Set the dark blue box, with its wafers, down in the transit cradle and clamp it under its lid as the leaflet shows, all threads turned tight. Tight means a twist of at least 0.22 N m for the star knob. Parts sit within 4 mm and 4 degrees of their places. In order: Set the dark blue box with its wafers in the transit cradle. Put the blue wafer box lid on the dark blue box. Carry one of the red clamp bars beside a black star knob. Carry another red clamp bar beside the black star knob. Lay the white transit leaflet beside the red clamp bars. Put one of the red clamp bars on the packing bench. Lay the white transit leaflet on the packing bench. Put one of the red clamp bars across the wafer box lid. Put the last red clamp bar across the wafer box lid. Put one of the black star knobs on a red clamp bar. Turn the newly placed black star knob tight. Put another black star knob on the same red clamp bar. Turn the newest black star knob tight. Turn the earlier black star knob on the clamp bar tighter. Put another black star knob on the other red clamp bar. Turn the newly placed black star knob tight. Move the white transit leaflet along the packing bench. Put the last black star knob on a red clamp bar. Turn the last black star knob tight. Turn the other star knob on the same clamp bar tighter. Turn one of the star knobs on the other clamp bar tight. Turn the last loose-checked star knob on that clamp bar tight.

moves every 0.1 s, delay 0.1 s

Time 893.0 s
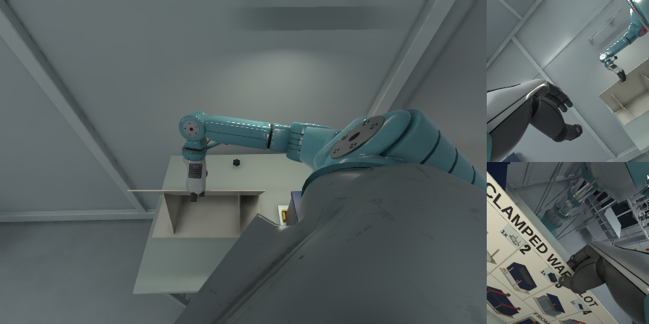C548 R464637340483596524501524403000t516541624i522552625m505554625e537583339 L403594209497576564510564424040t515480624i522426625m504426625e465596132 E446549

hold
R500498503499500500500i497480490
R500497506497500500500
R499495510496500500500
R499494512495501500500
R500492515493501500500
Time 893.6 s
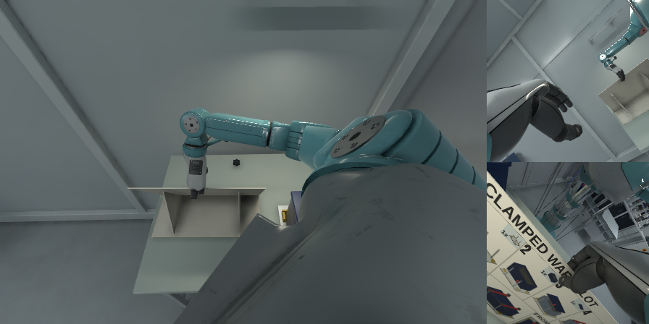C548 R464635343483596520501520402000t515541624i521552625m505554625e535582339 L403594209497576564510564424040t515480624i522426625m504426625e465596133 E446549

R500492518492500500500
R500492519492500500500
R500492520493500500500
R500493521493500500500
R500493521492500500500
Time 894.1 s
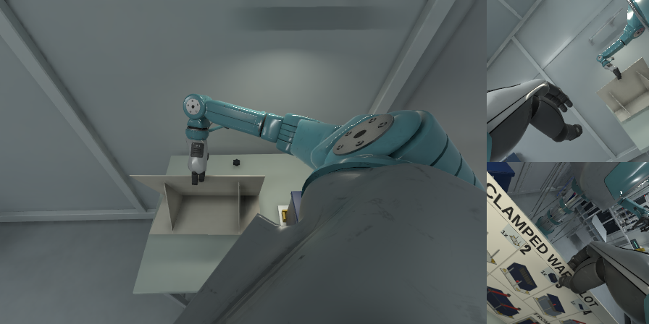C548 R464632351483598507501508400000t515541624i521552625m505554625e531580341 L403594209497576564510564424040t515480624i522426625m504426625e465596132 E446549

R500493520492500500500
R500491519492500500500
R501486514494500500500
R503481509496500500500
R505478503
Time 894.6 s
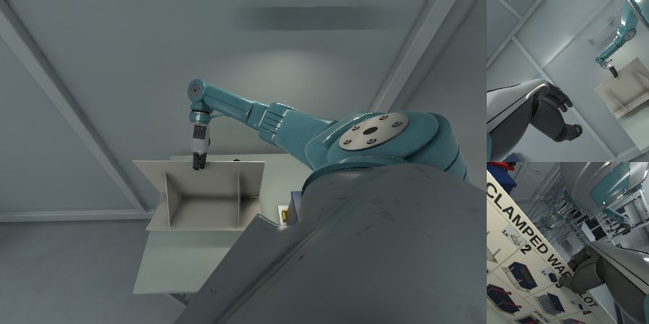C548 R464627360483598493501493400000t515541624i521552625m505554625e521574343 L403594209497577564510564424040t515480624i522426625m504426625e465596132 E446549

R506477500e512490508
R506479498e515487509
R505481497e513488508
R504485497e509492505
R503489498
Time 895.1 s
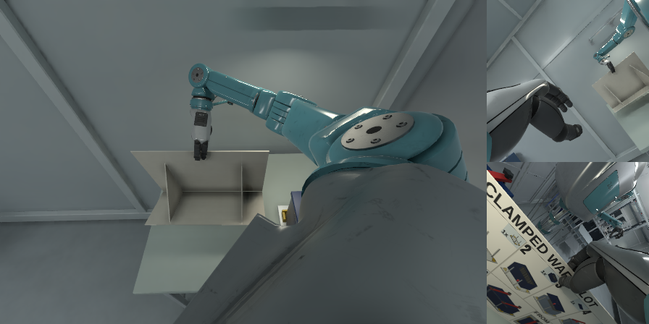C548 R467616360483598492501492400000t515541624i521552625m505554625e527569347 L403594209497576564510564424040t515480624i522426625m504426625e465596132 E446549

R502494499
hold
R500499500
hold
hold
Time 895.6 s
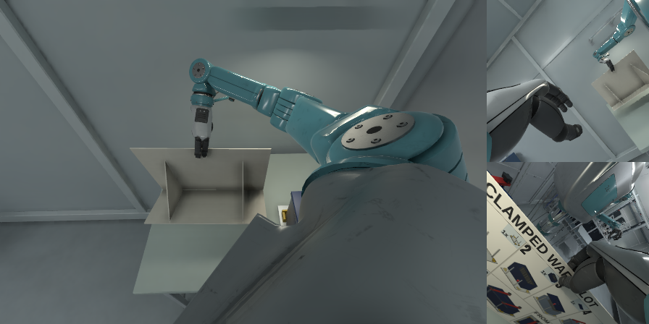C548 R467614360483598492501492400000t515541624i521552625m505554625e528568347 L403594209497576564510564424040t515480624i522426625m504426625e465596132 E446549

R500499500500503500500
R500499501500506500500
R501499501500509500500
R501499501499512500500
R500499500499515500500
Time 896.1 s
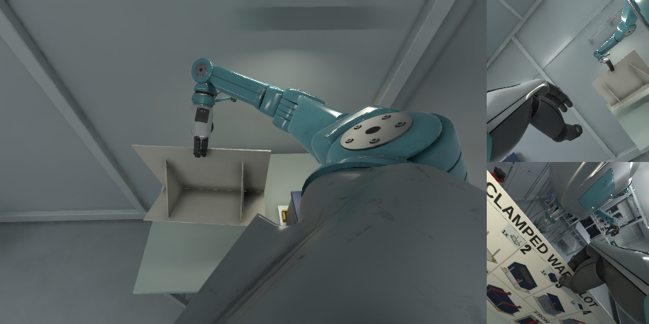C548 R467614360482598494491492401000t515541624i521552625m505554625e531569347 L403594209497576564510564424040t515480624i522426625m504426625e465596132 E446549

R500499501500516500500
R501499501500517500500
R501498501500518500500
R500498501500518500500
R500499501500518500500
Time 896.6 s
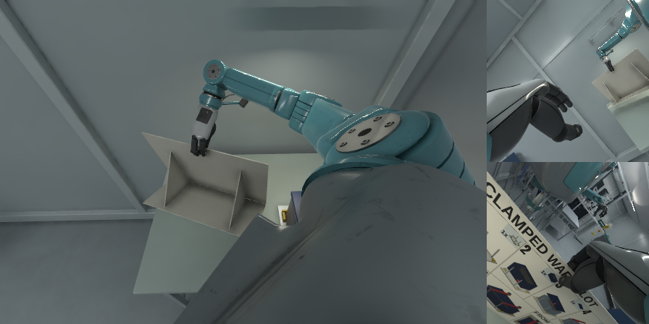C548 R467614361481598499461492408000t515541624i521552625m505554625e542570346 L403594209497576564510564424040t515480624i522426625m504426625e465596132 E446549

R500499501500518501500
R500499501500518501500
R501499501500518501500
R501499501500518500500e519493499
R500499501500517500500
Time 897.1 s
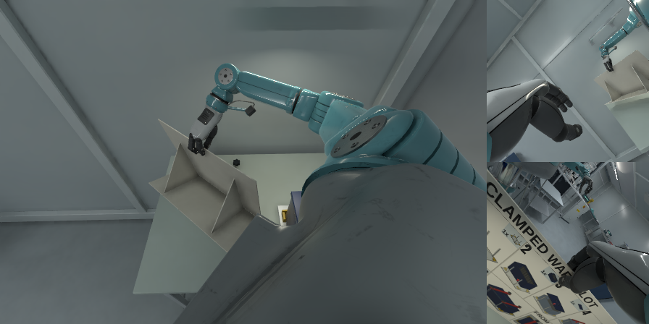C548 R468614362482598505433492426000t515541624i521552625m505553625e552568345 L403594209497576564510564424040t515480624i522426625m504426625e465596132 E446549

R500499501500517500500
R500499501500518500500t505527487i498479490
R500499501500518501500
R500499501500518501500
R500499501500518500500
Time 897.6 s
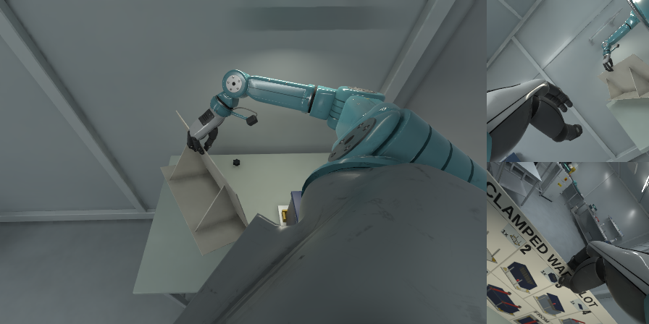C548 R468613362484598511413492452000t516540624i521552626m505553625e561564344 L403593209497576564510564424040t515480624i522426625m504426625e465596132 E446549

R500499501500518500500
R500499501500518500500
R500499501500518500500
R500498501500518501500
R500498501500517501500
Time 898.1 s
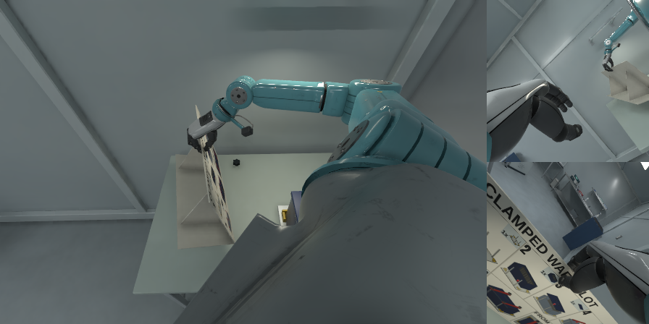C548 R468613363489598515402492483000t516540624i521552626m505553625e565560344 L403593209497576564510564424040t515480624i522426625m504426625e465596132 E446549

R500498501500517500500
R499499501500518500500
R499500501500518500500
R499499501500518500500
R500498502500518500500
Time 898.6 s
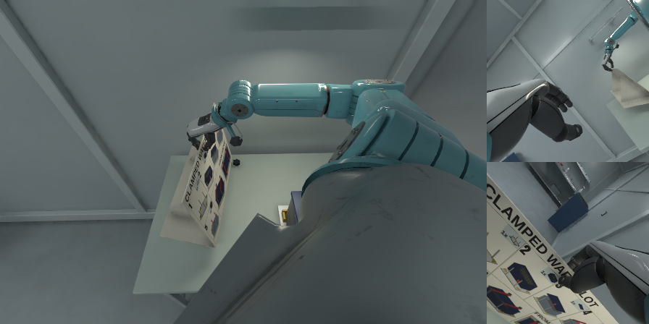C548 R468613364495598518401492514000t516540624i521552626m505553625e565562343 L403594209497576564510564424040t515480624i522426625m504426625e465596132 E446549

R500499502500518501500
R500499502500519500500
R499499502500519500500
R499498503500518500500e489514498
R499499505500517500500
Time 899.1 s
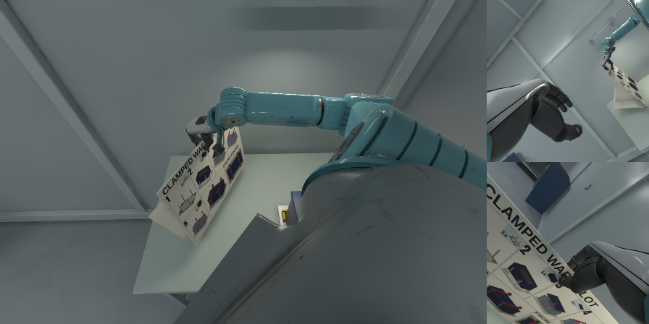C548 R468613365501598519412492547000t516540624i521552626m505553625e561569341 L403594209497576564510564424040t515480624i522426625m504426625e465596132 E446549

R499499507501518500500
R500499507501518500500
R500499508500518500500
R499499508500518500500
R499499508500518500500
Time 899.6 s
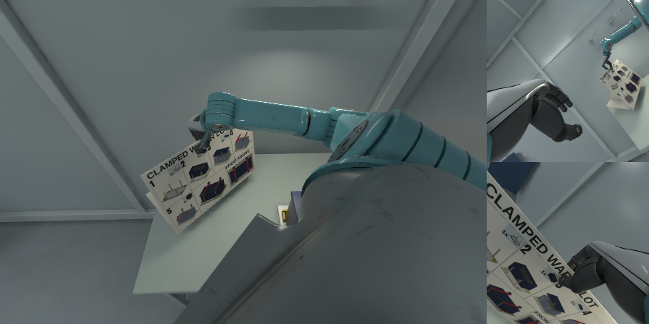C548 R468613369506598517432492573000t516540624i521552626m505553625e553577340 L403594209497577564510564424040t515480624i522426625m504426625e465596132 E446549

R499499508500517500500
R499499508500517500500
R500499507500515499500
R500499506501513499500
R499499505501510500500
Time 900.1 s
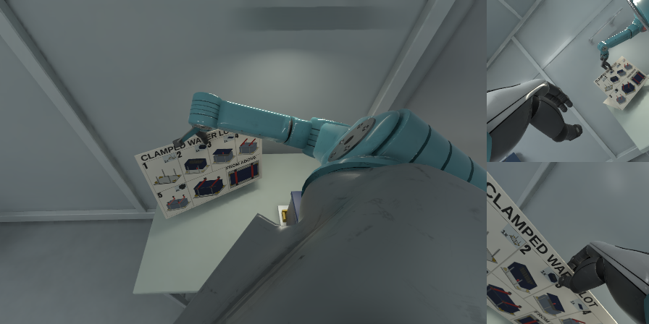C548 R468613373512598514456492590000t516540624i521552626m505553625e544582339 L403594209497577564510564424040t515480624i522426625m504426625e465596132 E446549

R500499504500508500500
hold
hold
R500499499501500500500
hold
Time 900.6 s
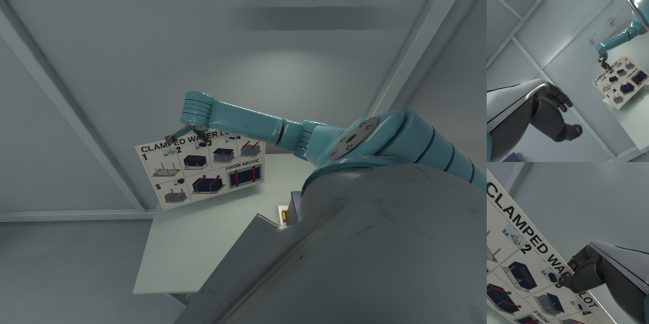C548 R468613375513598514465492593000t516540624i521552626m505553625e542583338 L403594209497576564510564424040t515480624i522426625m504426625e465596132 E446549

hold
R502500502500502500500
R505500504500503500500
R508500506500504500500
R510500507500504500500
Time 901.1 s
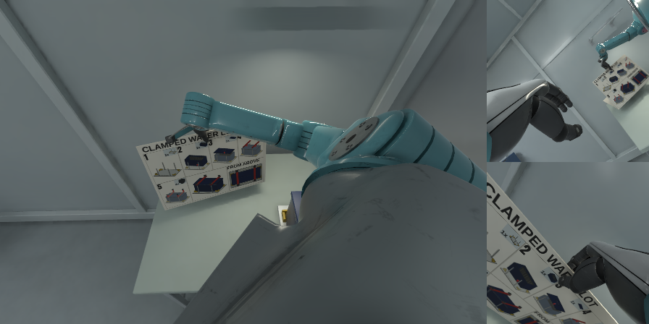C548 R468613375513598514467491594000t516540624i521552626m505553625e542583338 L403594209497576564510564424040t515480624i522426625m504426625e465596132 E446549

R512500509500506500500
R513500510500507500500
R515500512500508500500
R518500513500508500500e508494503
R523501513500509500500e513493503
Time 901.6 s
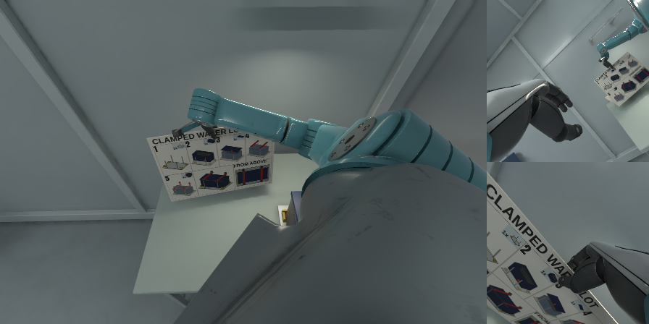C548 R476614381515598512479492597000t516540624i521552626m505553625e546582339 L403594209497576564510564424040t515480624i522426625m504426625e465596132 E446549

R529501513501509500500
R534501510500507500500
R538501507500505500500
R540502506500504499500
R540502505500503499500
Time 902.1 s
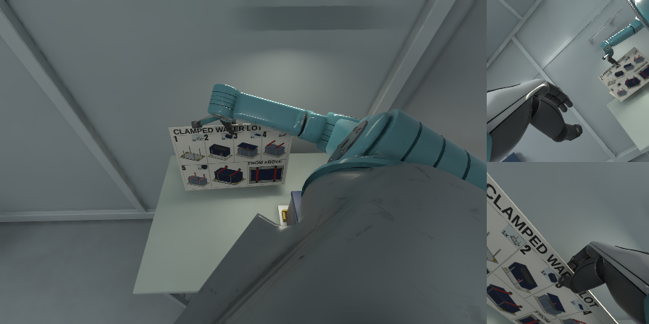C548 R491614386516598510491492599000t516540624i521552626m505553625e556577339 L403593209497576564510564424040t515480624i522426625m504426625e465596132 E446549

R540501504500503500500
R540501504500503500500
R541501503
R540502502500501499500
R539502500500501499500
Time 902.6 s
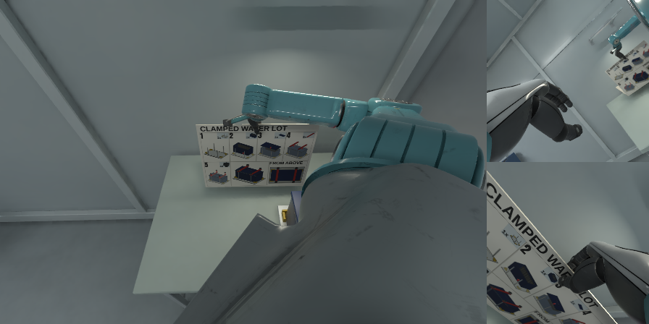C548 R512616389516598509496492600000t516540624i521552626m505553625e575565336 L403593209497576564510564424040t515480624i522426625m504426625e465596132 E446549

R540502500
R541503500e524508470
R541503500e522507469
R541502500e520505470
R540502500501500499500
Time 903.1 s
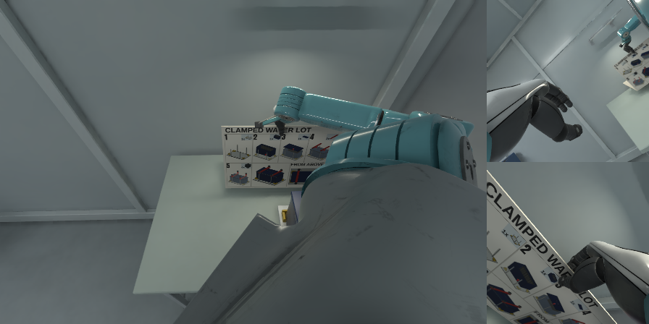C548 R533618389517598509497492600000t516540624i521552626m505553625e589567322 L403594209497576564510564424040t515480624i522426625m504426625e465596132 E446549

R540502500
R540503500e510513469
R539504499500501499500e506516469
R537505499e503516472
R534505498e504509476
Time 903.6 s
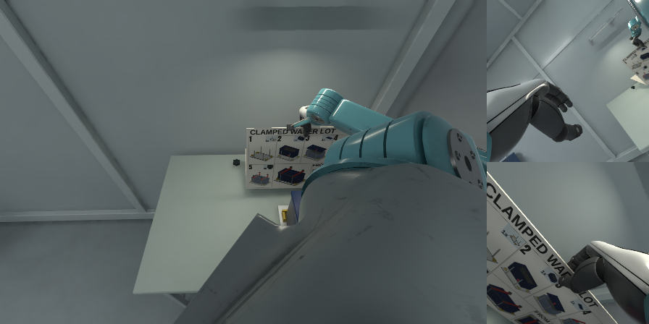C548 R554620390518598509497492600000t516540624i521552626m505553625e596572306 L403593209497576564510564424040t515480624i522426625m504426625e465596132 E446549

R531507497e502509479
R527506498e499511482
R523506498e499508486
R518505498
R515504498
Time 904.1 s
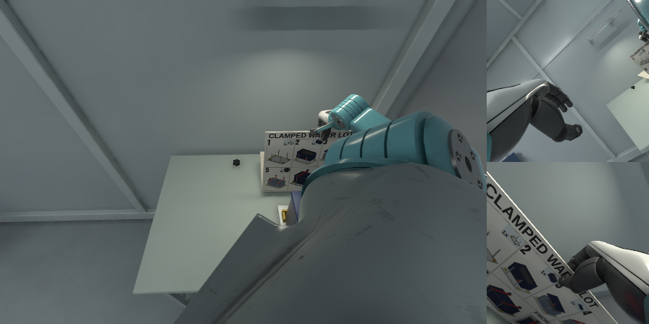C548 R571623389518598509497492600000t516540624i521552626m505553625e597577295 L403594209497576564510564424040t515480624i522426625m504426625e465596132 E446549

R512502499
R509501499t505526488i498479489e499504495
R505500499e498505496
hold
R500499500
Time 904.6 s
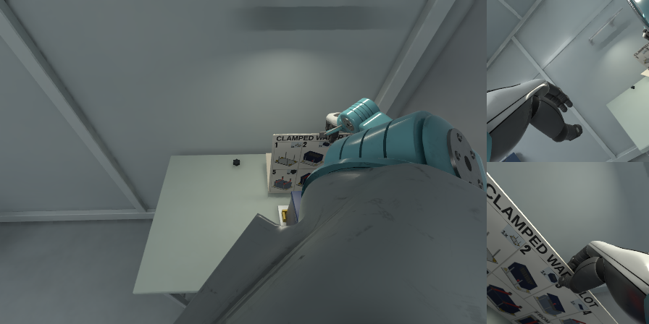C548 R576625388518598509497491600000t516540624i521551625m505553625e597577293 L403593209497576564510564424040t515480624i522426625m504426625e465596132 E446549

hold
hold
R499501500
R499503499
R500505499
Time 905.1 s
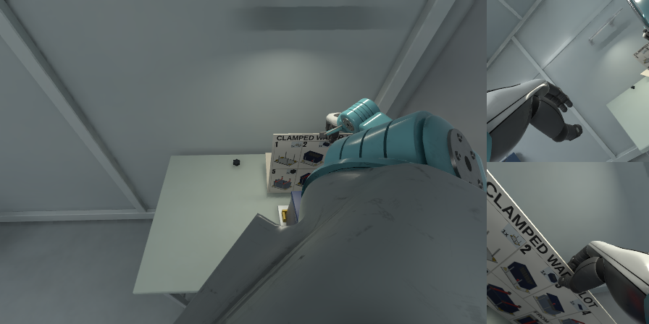C548 R576625388518598509497491600000t516540624i521551625m505553625e596578293 L403593209497576564510564424040t515480624i522426625m504426625e465596132 E446549

R500505498
R500504498501499500500
R500504499
R500504499
R499503500
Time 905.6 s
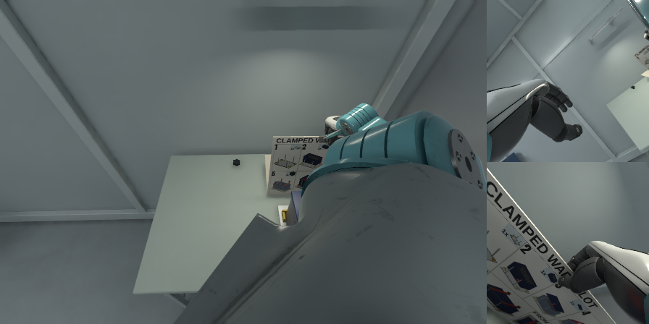C548 R576628388518598510496491600000t516540624i521551625m505553625e596579291 L403593209497576564510564424040t515480624i522426625m504426625e465596132 E446549

R499502503499500500500
R499502506497500500500
R500503510496500500500
R500503512495500500500
R500504514494500500500
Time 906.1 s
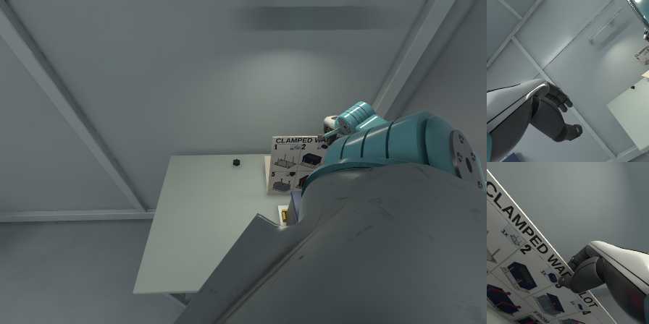C548 R576629391518598506496495600000t516540624i521551625m505553625e595578298 L403594209497576564510564424040t515480624i522426625m504426625e465596132 E446549

R500504516493500500500
R500505516493500500500
R500506516494500500500
R500506516494500500500
R500506516494500500500
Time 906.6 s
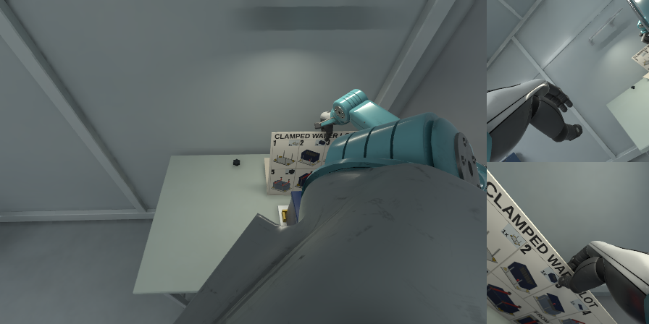C548 R576631398518598495496506600000t516540624i521551625m505553625e593575308 L403594209497576564510564424040t515480624i522426625m504426625e465596132 E446549

R499507516494500499500
R499507515493500499500
R500507515493500500500
R500507514494500500500
R500506513495500500500
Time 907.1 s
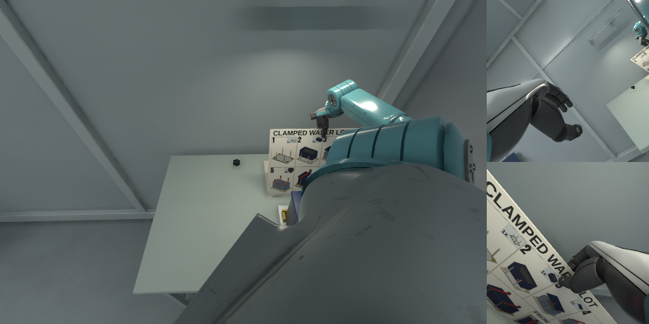C548 R575634406519597483496518598000t516540624i521551625m505553625e587570322 L403594209497576564510564424040t515480624i522426625m504426625e465596132 E446549

R500505511496500500500
R500503509497500500500
R500502507
R500500504
hold
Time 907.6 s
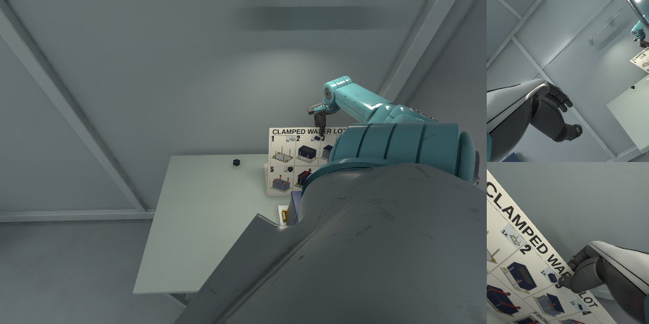C548 R575637411519595475496526597000t516540624i521551625m505553625e580568330 L403593209497576564510564424040t515480624i522426625m504426625e465596132 E446549

hold
R500501501500500500500t502514495i499489496m500495498
Rt499500500i500499500m500499500
R500500500t500499500i500501500m500501500
Rt500499500i500502500m500502500
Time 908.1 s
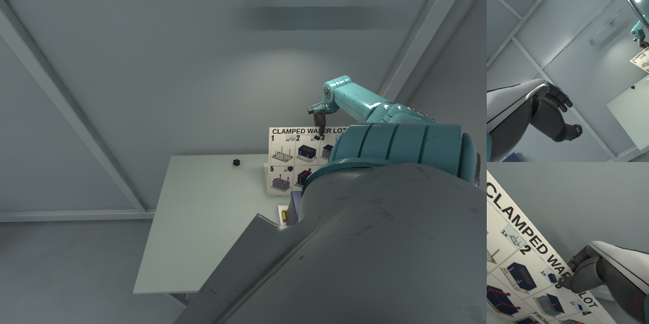C548 R575636411519595476496526597000t515538625i521553626m505554625e580568331 L403594209497576564510564424040t515480624i522426625m504426625e465596133 E446549

Rt501499499i500502499m500502499
Rt501498500i500503500m500503500
Rt500492500i500510500m500508500
Rt500486500i500515500m500514500
Rt499486500i500516500m499514500
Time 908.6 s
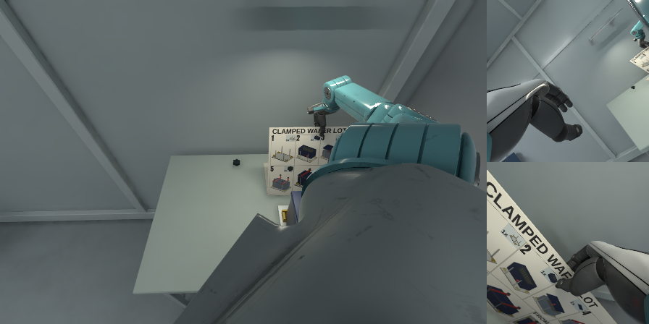C548 R575637411519595476496526597017t516531624i521562626m505562625e580568330 L403593209497576564510564424040t515480624i522426625m504426625e465596132 E446549

Ri500510500
hold
Rm500502500
hold
hold
R500498501t500496500i500505500m500505500
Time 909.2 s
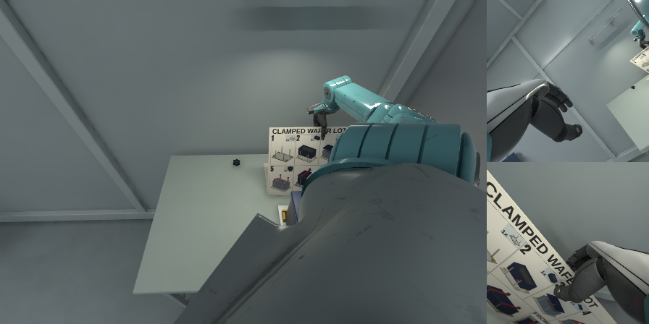C548 R575637411519595476496526597036t515521624i521572626m504572625e580568330 L403593209497576564510564424040t515480624i522426625m504426625e465596132 E446549

R499494503t500494500i500506500m500506500
R498488505
R497482506
R497479507i500501500
R498478507
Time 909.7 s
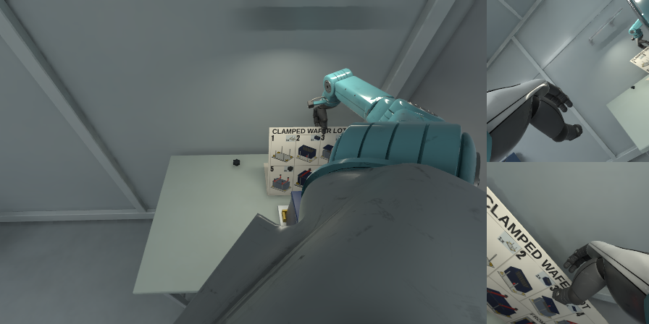C548 R574630414519595476496526597048t515515624i521578626m504578625e579565332 L403593209497576564510564424040t515480624i522426625m504426625e465596132 E446549

R498479506
R498482504
R499488502
hold
R500499500
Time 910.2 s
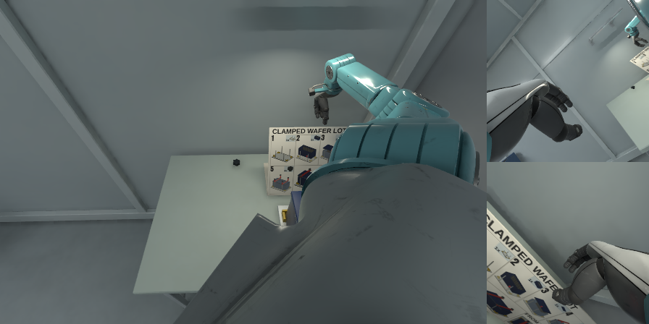C548 R574622416519595476496526597048t515515624i521578626m504578625e580562334 L403594209497576564510564424040t515480624i522426625m504426625e465596133 E446549

hold
hold
R500493498
R499486493
R498483482500501500500
R497484473500502500500
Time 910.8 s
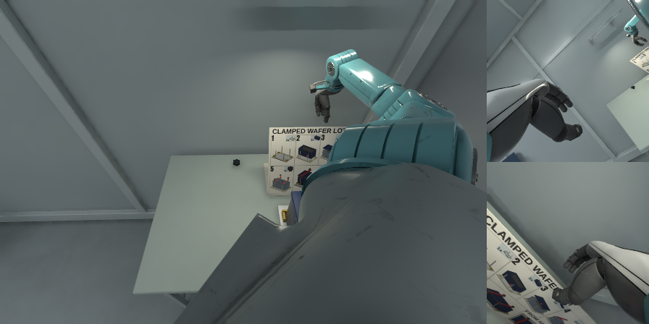C548 R573618413519595476496525597048t515515624i521578626m504578625e581562332 L403593209497576564510564424040t515480624i522426625m504426625e465596132 E446549

R493486465503506501500
R487488462505511502500e518517467
R482494464506513503500e513517470
R478501469506513503500e506516477
R477507478505512503500
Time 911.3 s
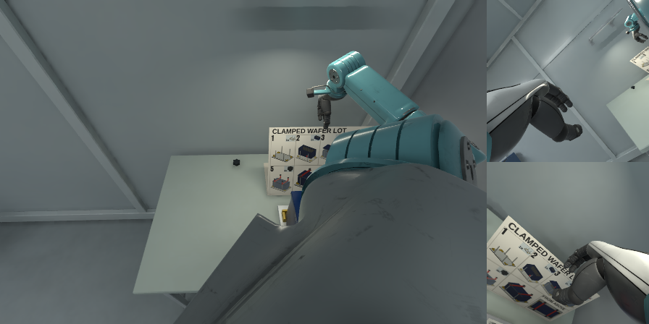C548 R567613396512597482511517598048t515515624i521578626m504578625e590570318 L403593209497576564510564424040t515480624i522426625m504426625e465596133 E446549

R479510486504510502500
R482511492504508502500
R485510495503507502500
R492507497
R497503500
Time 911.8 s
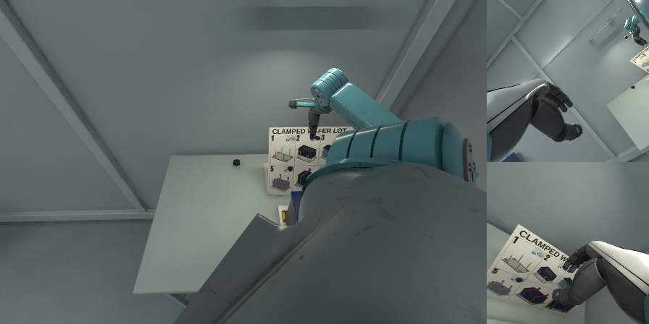C548 R557618390506599487527510596048t515515624i521578626m504578625e589577312 L403594209497576564510564424040t515480624i522426625m504426625e465596133 E446549

R499501500500500500500
R500500500
B501501500
B506505500
B515513500
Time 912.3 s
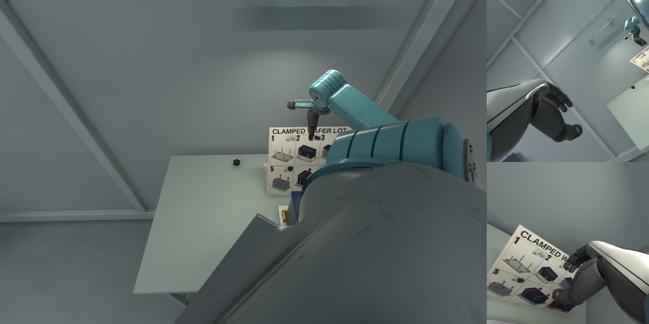C548 R557618390506599487527510596048t515515624i521578626m504578625e589577312 L403593209497576564510564424040t515480624i522426625m504426625e465596133 E446549

B525521500
B534529500
R497499500 B541535500
B545539501
B546540501
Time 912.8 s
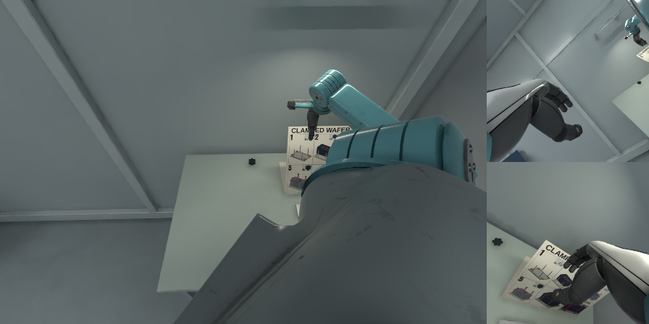C548 R557618390506599487527510596048t515515624i521578626m504578625e592577313 L403594209497576564510564424040t515480624i522426625m504426625e468596133 E446549

B545538500
B541534500
B534529500
B526522500
B516513500
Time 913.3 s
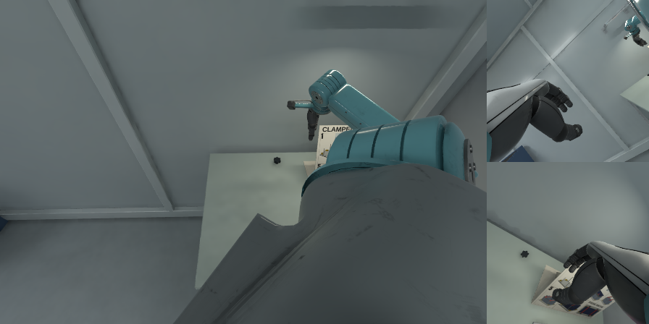C548 R557618390507599487527510596048t515515624i521578626m504578625e590577312 L403594209497576564510564424040t515480624i522426625m504426625e466596133 E446549

hold
hold
hold
hold
hold
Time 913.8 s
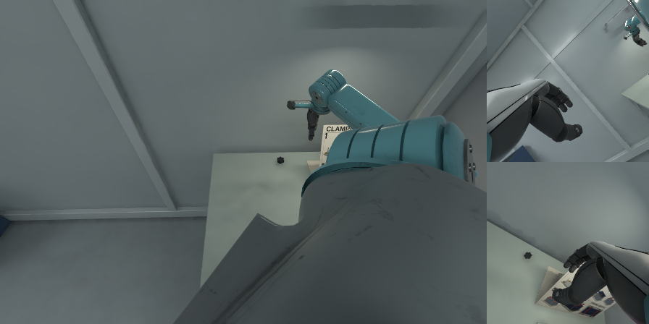C548 R557618390506599487527510596048t515515624i521578626m504578625e588577312 L403593209497576564510564424040t515480624i522426625m504426625e464596132 E446549

hold
hold
hold
hold
hold
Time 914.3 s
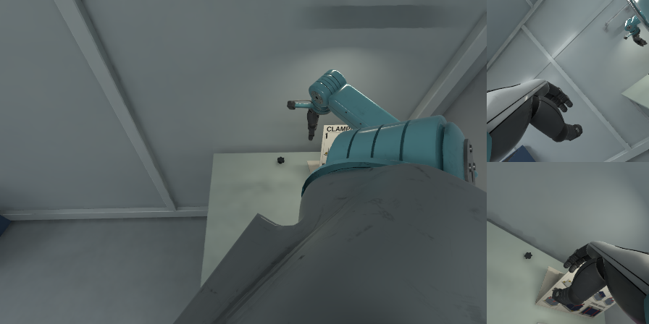C548 R557618390506599487527510596048t515515624i521578626m504578625e589577312 L403594209497576564510564424040t515480624i522426625m504426625e465596133 E446549

R500502500e497507499 L500502500
R500508500e491521498 L500508500e500510503
R500516500e487533497 L500516500e501519505
R500524500e486539496 L499523500e502524506
R500528500e485540496 L500528501e503525506
